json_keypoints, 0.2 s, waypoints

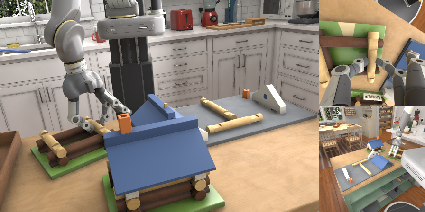R 575 -65 69, -9 11 -99, -60 79 15, 17, tips 0 -21 175, 30 99 175, 0 19 177, -30 105 172. Base. Camera 1346 147 410, -93 -1 -36, 2 100 -7
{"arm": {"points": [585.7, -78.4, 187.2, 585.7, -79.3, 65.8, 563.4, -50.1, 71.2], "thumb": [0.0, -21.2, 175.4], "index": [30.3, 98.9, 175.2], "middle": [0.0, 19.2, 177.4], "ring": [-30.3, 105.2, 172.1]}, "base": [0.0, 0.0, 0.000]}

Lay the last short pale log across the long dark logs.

{"arm": {"points": [585.4, -78.6, 187.0, 581.1, -73.8, 66.7, 567.5, -56.0, 70.0], "thumb": [0.0, -7.2, 170.4], "index": [30.3, 98.8, 175.3], "middle": [0.0, -1.8, 169.4], "ring": [-30.3, 106.2, 171.1]}, "base": [0.2, 0.0, 0.000]}
